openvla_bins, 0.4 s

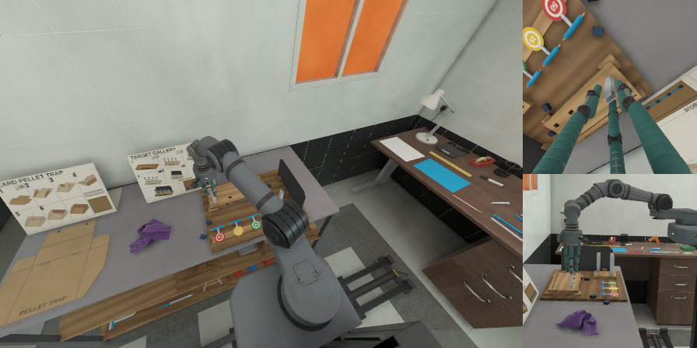R -274 101 978, 0 68 73, -94 25 -24, 33. Base. Camera 919, 0 -68 -73

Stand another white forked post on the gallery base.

145 92 82 128 104 103 66 128 128 128
